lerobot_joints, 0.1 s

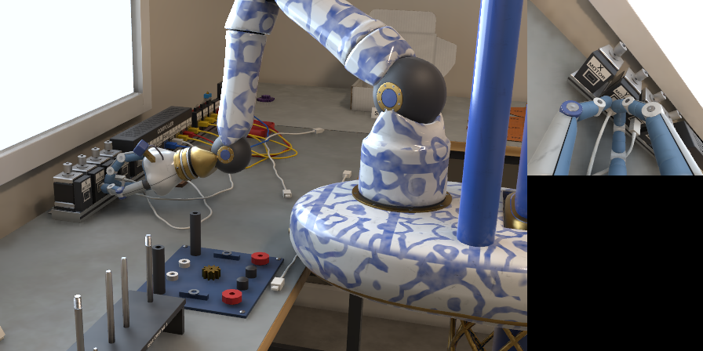R joints 29 55 14 126 -21 -67 63, 615 -70 54, 95 7 -31, 15 -95 26, 5, tips 0 -14 145, 4 1 140, -6 12 144. Torso joints 584. Base. Camera -47 1205 527, 26 -92 -31, -96 -28 2
{"j1.pos": 28.7, "j2.pos": 54.8, "j3.pos": 13.9, "j4.pos": 126.2, "j5.pos": -20.8, "j6.pos": -67.3, "j7.pos": 63.2, "grip.pos": 3, "thumb_x.pos": 0.0, "thumb_y.pos": -13.5, "thumb_z.pos": 145.4, "index_x.pos": 3.7, "index_y.pos": 0.6, "index_z.pos": 140.2, "middle_x.pos": -6.4, "middle_y.pos": 11.9, "middle_z.pos": 144.2, "t1.pos": 584.4, "forward.pos": 0.0, "left.pos": 0.0, "turn_left.pos": 0.0}

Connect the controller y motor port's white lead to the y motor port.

{"j1.pos": 28.5, "j2.pos": 54.9, "j3.pos": 14.1, "j4.pos": 125.2, "j5.pos": -20.7, "j6.pos": -66.4, "j7.pos": 63.3, "grip.pos": 0, "thumb_x.pos": 0.0, "thumb_y.pos": -0.8, "thumb_z.pos": 138.8, "index_x.pos": -3.3, "index_y.pos": -1.7, "index_z.pos": 136.5, "middle_x.pos": 4.9, "middle_y.pos": -3.4, "middle_z.pos": 135.1, "t1.pos": 584.1, "forward.pos": 0.1, "left.pos": 0.0, "turn_left.pos": 0.0}
